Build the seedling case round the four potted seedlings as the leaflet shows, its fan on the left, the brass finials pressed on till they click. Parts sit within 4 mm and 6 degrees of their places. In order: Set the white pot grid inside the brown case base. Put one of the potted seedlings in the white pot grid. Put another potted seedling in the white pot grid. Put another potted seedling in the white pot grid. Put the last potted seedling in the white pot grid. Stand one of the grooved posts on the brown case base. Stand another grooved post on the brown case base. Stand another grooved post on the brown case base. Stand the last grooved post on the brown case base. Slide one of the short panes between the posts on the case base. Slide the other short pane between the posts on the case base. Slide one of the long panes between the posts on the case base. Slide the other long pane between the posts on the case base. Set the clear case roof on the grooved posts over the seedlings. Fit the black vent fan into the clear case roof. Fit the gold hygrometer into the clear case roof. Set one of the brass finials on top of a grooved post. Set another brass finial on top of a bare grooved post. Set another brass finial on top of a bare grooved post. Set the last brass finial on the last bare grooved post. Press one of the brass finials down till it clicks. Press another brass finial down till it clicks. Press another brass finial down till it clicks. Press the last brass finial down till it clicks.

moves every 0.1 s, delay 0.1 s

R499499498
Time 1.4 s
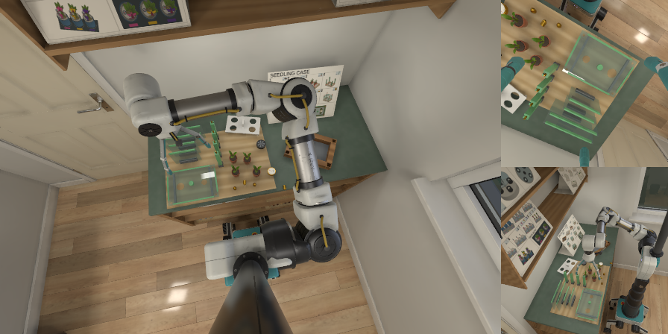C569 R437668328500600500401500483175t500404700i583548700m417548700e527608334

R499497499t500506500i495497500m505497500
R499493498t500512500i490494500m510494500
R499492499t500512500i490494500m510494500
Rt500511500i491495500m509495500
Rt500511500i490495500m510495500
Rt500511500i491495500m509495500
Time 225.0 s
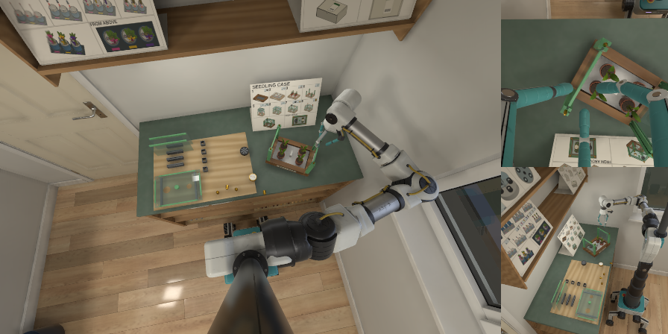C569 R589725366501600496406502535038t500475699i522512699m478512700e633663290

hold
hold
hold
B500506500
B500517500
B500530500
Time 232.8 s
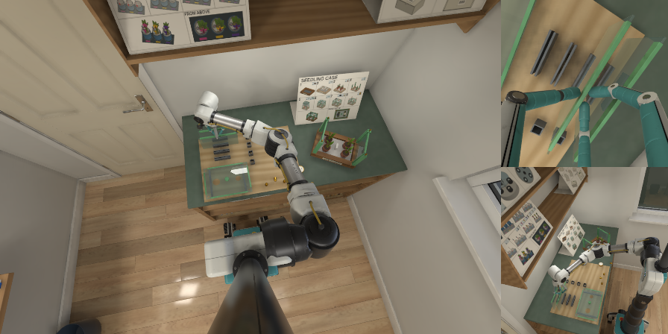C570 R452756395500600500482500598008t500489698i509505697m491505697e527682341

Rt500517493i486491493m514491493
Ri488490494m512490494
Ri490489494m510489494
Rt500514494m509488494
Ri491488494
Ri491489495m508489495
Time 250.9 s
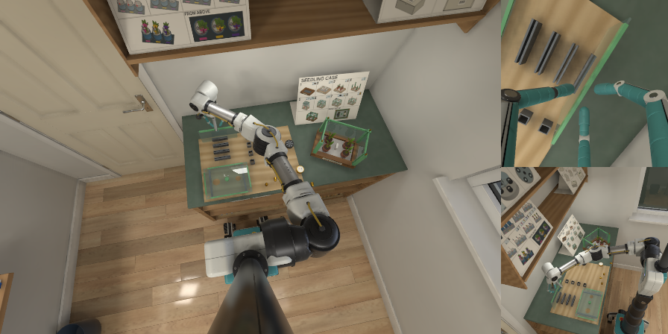C570 R450754406500600499482501598032t500477700i519511700m481511700e514675339

hold
hold
R500500498
hold
hold
Rt500512498i485491495m515491495
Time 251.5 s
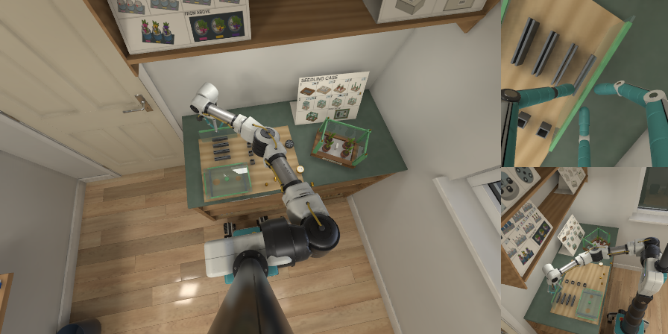C570 R450756406500600499482501598032t500477700i519511700m481511700e514676339

Rt500517495
Rt500517494i485491494m515492494
Rt500517493i486492493m514492493
Rt500517493i487491493m513491493
Rm511490494
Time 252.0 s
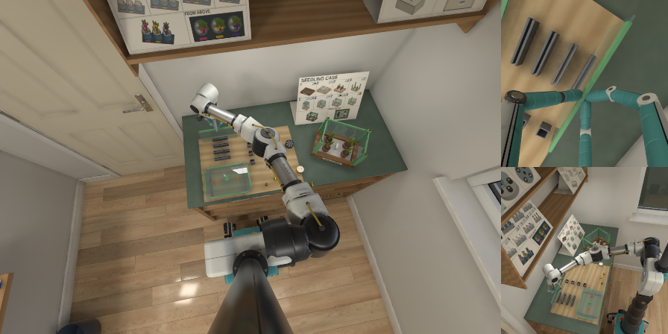C570 R450757406499600499482501598003t500491696i505505695m495505695e514676339

Rt500516493i490490495
Rm510490495
hold
Ri491489495m509489495
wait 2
R499490498
R499481498
R500470495e508485507
R502462491
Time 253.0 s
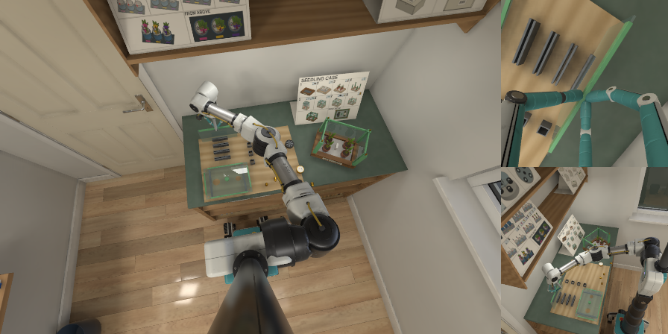C570 R450753406499600499482501598003t500492695i505505695m495505695e515675339

R511456486
R520454481
R527463482500501500500
R531474485
R538483488500502500500
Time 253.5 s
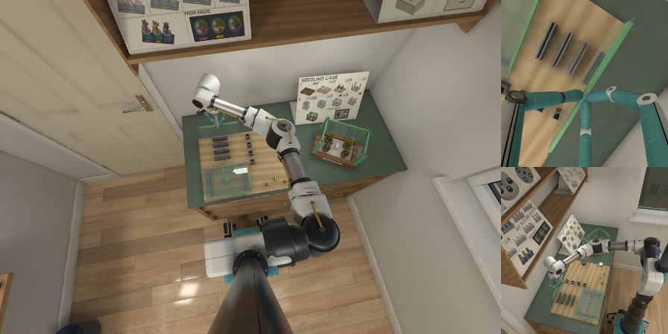C570 R457737400499600500483500598003t500492695i505505695m495505695e532670345

R547486488500503500500e553501505
R557486487500505500500e563501502
R565484485500506500500e569501498
R570484484499507500500e571502493
R571483484499507500500e569499490
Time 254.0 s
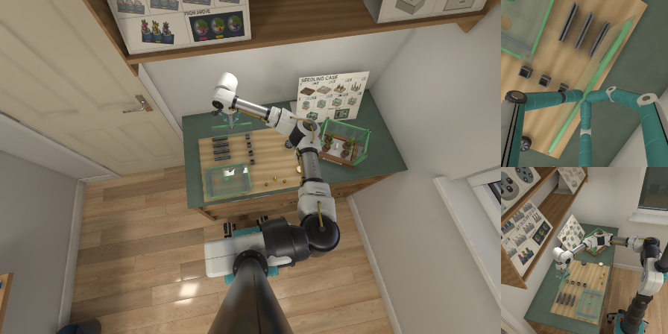C570 R477732396499600501488499599003t500492695i505505695m495505695e552671346

R571483484499507500500
R570483484500507500500
R571483484500507500500
R571483484500507500500
R571483484500507500500
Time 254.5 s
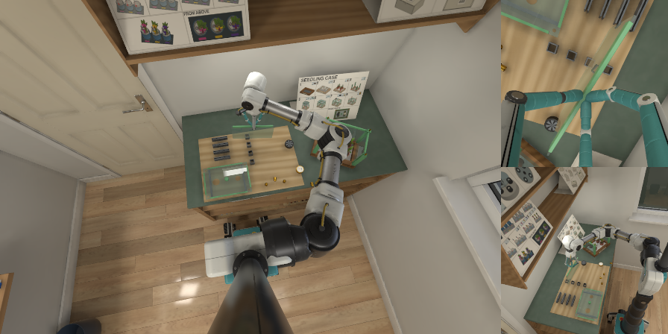C570 R505726391498600501498499600003t500492695i505505695m495505695e579671340

R571483484500507500500
R570483483500506500500e558487466
R571483484500506500500e554488464
R570483484500507500500e552487461
R571483484500507500500e549486459
